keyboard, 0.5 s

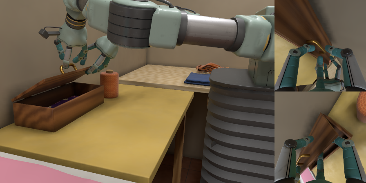R -185 164 992, -66 74 9, 71 66 -24, 42, tips 0 -29 146, 25 15 147, -24 15 147. L -233 119 871, -31 81 51, -82 -50 29, 33, tips 0 24 147, 21 -12 147, -22 -12 147. Base. Camera 316, 1 25 97, 100 -3 0

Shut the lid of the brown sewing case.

R> x2 middle 0 -1 0 L> a6 f19 w12 x21 thumb 0 -6 -2 index -7 4 -2 middle 6 4 -2
